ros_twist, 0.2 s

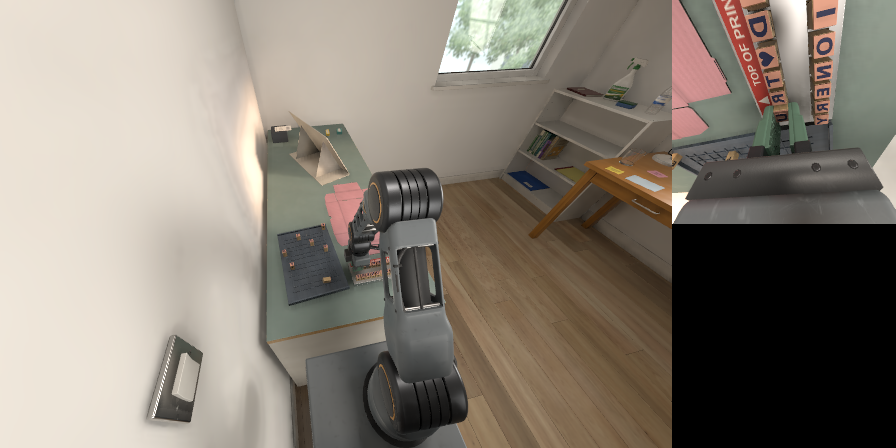R 463 -19 43, 1 0 -100, -100 -1 -1, 14. Base. Head -11 46. Camera 19 150 746, 68 -14 -72, -20 -98 0

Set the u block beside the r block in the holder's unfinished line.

twist: {linear: {x: -0.003, y: 0.001, z: -0.026}, angular: {x: 0.00, y: 0.00, z: 0.00}}
gripper: {position: 0.009}
cmd_vel: {linear: {x: 0.000, y: 0.000}, angular: {z: 0.00}}
head: {pan: 0.00, tilt: 0.00}
